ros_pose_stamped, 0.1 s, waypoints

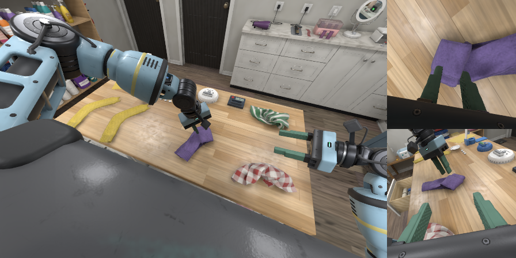R 464 -142 1017, 17 92 -34, 98 -18 -2, 68. L 488 134 921, 20 -22 -95, -62 72 -30, 29. Base. Head 22 52. Camera 140 28 1384, 57 23 -79, 38 -93 0
right_pose: {position: {x: 0.4637, y: -0.1423, z: 1.0169}, orientation: {x: -0.633, y: -0.520, z: -0.436, w: 0.372}}
right_gripper: {position: 0.0683}
left_pose: {position: {x: 0.4881, y: 0.1343, z: 0.9213}, orientation: {x: -0.345, y: 0.926, z: -0.141, w: 0.057}}
left_gripper: {position: 0.0294}
base: {forward: 0.0000, left: 0.0000, turn_left: 0.000}
head: {pan: 0.384, tilt: 0.907}

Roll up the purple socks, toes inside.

right_pose: {position: {x: 0.4638, y: -0.1417, z: 1.0159}, orientation: {x: -0.636, y: -0.517, z: -0.435, w: 0.372}}
left_pose: {position: {x: 0.5073, y: 0.1120, z: 0.9152}, orientation: {x: -0.349, y: 0.936, z: -0.043, w: 0.019}}
base: {forward: -0.0001, left: 0.0001, turn_left: 0.000}
head: {pan: 0.375, tilt: 0.908}
